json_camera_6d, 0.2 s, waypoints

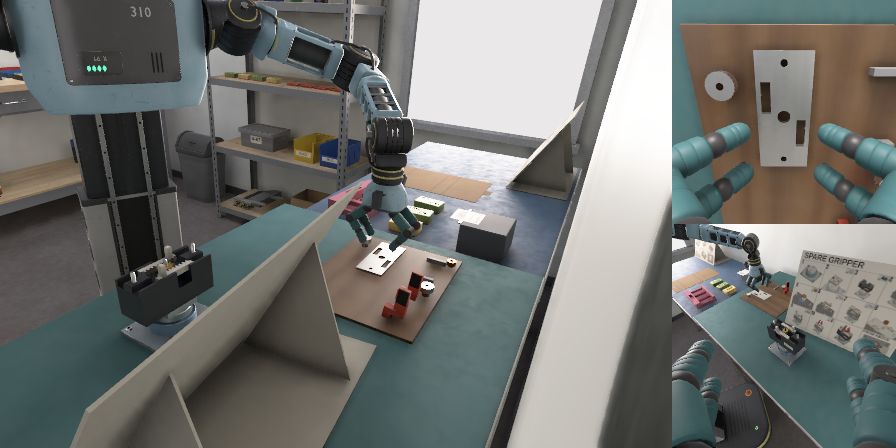R -516 -136 497, 83 37 41, 21 47 -86, 112, tips 19 -66 131, 19 66 131, -19 66 131, -19 -66 131. L 91 39 896, -4 91 42, 87 24 -43, 49, tips 19 32 116, 19 -32 116, -19 -32 116, -19 32 116. Base. Camera 460, 4 -91 -42
{"right": {"position": [-0.516, -0.136, 0.497], "rotation": [0.514, -0.797, -0.316, 0.209, 0.474, -0.856], "gripper": 0.112, "thumb": [0.019, -0.066, 0.131], "index": [0.019, 0.066, 0.131], "middle": [-0.019, 0.066, 0.131], "ring": [-0.019, -0.066, 0.131]}, "left": {"position": [0.091, 0.039, 0.896], "rotation": [0.495, -0.348, 0.796, 0.868, 0.240, -0.435], "gripper": 0.049, "thumb": [0.019, 0.032, 0.116], "index": [0.019, -0.032, 0.116], "middle": [-0.019, -0.032, 0.116], "ring": [-0.019, 0.032, 0.116]}, "base": [0.000, 0.000, 0.000]}

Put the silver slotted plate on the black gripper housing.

{"right": {"position": [-0.516, -0.136, 0.497], "rotation": [0.513, -0.797, -0.318, 0.208, 0.475, -0.855], "gripper": 0.112, "thumb": [0.019, -0.066, 0.131], "index": [0.019, 0.066, 0.131], "middle": [-0.019, 0.066, 0.131], "ring": [-0.019, -0.066, 0.131]}, "left": {"position": [0.090, 0.059, 0.905], "rotation": [0.495, -0.349, 0.796, 0.868, 0.240, -0.435], "gripper": 0.049, "thumb": [0.019, 0.033, 0.116], "index": [0.019, -0.033, 0.116], "middle": [-0.019, -0.033, 0.116], "ring": [-0.019, 0.033, 0.116]}, "base": [0.000, 0.000, 0.000]}
